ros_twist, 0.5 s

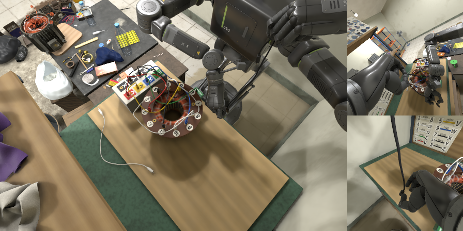R 343 216 148, -25 49 -84, 90 42 -2, 12, tips 17 28 106, 17 66 107, 6 43 74, -10 40 66, -22 39 60. L 307 212 504, 20 -28 -94, -54 77 -34, 0, tips 18 -40 107, 19 -52 108, 7 -45 63, -10 -43 56, -22 -42 51. Base. Camera 687 294 832, -23 -29 -93, -74 67 -2

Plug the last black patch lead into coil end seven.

right_twist: {linear: {x: -0.004, y: 0.008, z: 0.004}, angular: {x: 0.00, y: 0.00, z: 0.00}}
right_gripper: {position: 0.013}
right_thumb: {thumb_x: 0.000, thumb_y: -0.001, thumb_z: 0.000}
right_index: {index_x: 0.000, index_y: 0.003, index_z: 0.000}
right_middle: {middle_x: 0.000, middle_y: 0.000, middle_z: 0.000}
right_ring: {ring_x: 0.000, ring_y: 0.000, ring_z: 0.000}
right_little: {little_x: 0.000, little_y: 0.000, little_z: 0.000}
left_twist: {linear: {x: 0.001, y: -0.002, z: 0.000}, angular: {x: 0.00, y: 0.00, z: 0.00}}
left_gripper: {position: 0.000}
left_thumb: {thumb_x: 0.000, thumb_y: 0.000, thumb_z: 0.000}
left_index: {index_x: 0.000, index_y: 0.000, index_z: 0.000}
left_middle: {middle_x: 0.000, middle_y: 0.000, middle_z: 0.000}
left_ring: {ring_x: 0.000, ring_y: 0.000, ring_z: 0.000}
left_little: {little_x: 0.000, little_y: 0.000, little_z: 0.000}
cmd_vel: {linear: {x: 0.000, y: 0.000}, angular: {z: 0.000}}
